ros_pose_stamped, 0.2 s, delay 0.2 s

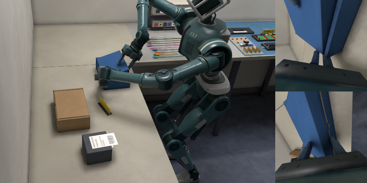R 476 -25 106, 45 1 -89, -89 -4 -45, 62. L 614 31 56, 3 -76 -65, -2 65 -76, 12. Base. Camera 792 1583 1105, -20 -79 -58, -98 19 8
right_pose: {position: {x: 0.4759, y: -0.0249, z: 0.1062}, orientation: {x: -0.700, y: 0.675, z: -0.165, w: 0.165}}
right_gripper: {position: 0.0624}
left_pose: {position: {x: 0.6143, y: 0.0311, z: 0.0563}, orientation: {x: -0.015, y: 0.907, z: -0.421, w: 0.009}}
left_gripper: {position: 0.0121}
base: {forward: 0.0000, left: 0.0000, turn_left: 0.000}

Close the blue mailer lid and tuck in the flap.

right_pose: {position: {x: 0.4622, y: -0.0243, z: 0.0848}, orientation: {x: -0.720, y: 0.693, z: -0.018, w: 0.018}}
right_gripper: {position: 0.0754}
left_pose: {position: {x: 0.6161, y: 0.0738, z: 0.1022}, orientation: {x: -0.013, y: 0.907, z: -0.422, w: 0.007}}
base: {forward: 0.0001, left: 0.0000, turn_left: 0.000}
